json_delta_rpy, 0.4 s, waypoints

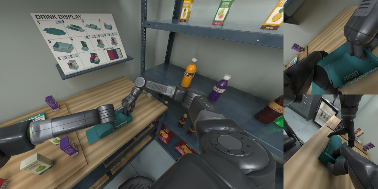R 450 -210 31, -6 8 -100, -6 99 8, 1, tips 16 47 121, 23 63 124, 6 62 123, -10 41 58, -21 40 52. L 454 -76 38, -1 0 -100, -100 -6 1, 96, tips 15 22 117, 21 -115 118, 4 -116 120, -12 -117 116, -28 -112 96. Base. Head -34 40. Camera 77 -50 548, 62 -43 -66, -56 -83 2

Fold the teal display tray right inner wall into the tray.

{"right": {"position": {"x": 0.4, "y": 1.1, "z": -11.2}, "rotation": {"roll": -5.5, "pitch": 11.0, "yaw": -0.1}, "thumb": {"thumb_x": -3.2, "thumb_y": 2.3, "thumb_z": -1.5}, "index": {"index_x": 0.2, "index_y": -4.1, "index_z": -2.0}, "middle": {"middle_x": -0.3, "middle_y": -3.0, "middle_z": -1.1}, "ring": {"ring_x": -0.1, "ring_y": 2.4, "ring_z": -2.1}, "little": {"little_x": -0.3, "little_y": 1.6, "little_z": -1.6}}, "left": {"position": {"x": 0.4, "y": 0.3, "z": 0.1}, "thumb": {"thumb_x": 0.1, "thumb_y": 0.0, "thumb_z": 0.0}, "index": {"index_x": 0.2, "index_y": -0.3, "index_z": 0.4}, "middle": {"middle_x": 0.0, "middle_y": 0.7, "middle_z": -0.1}, "ring": {"ring_x": -0.1, "ring_y": 0.2, "ring_z": 0.1}, "little": {"little_x": -0.3, "little_y": -1.2, "little_z": -1.1}}, "base": {"forward": 0.1, "left": 0.4, "turn_left": 0.0}}
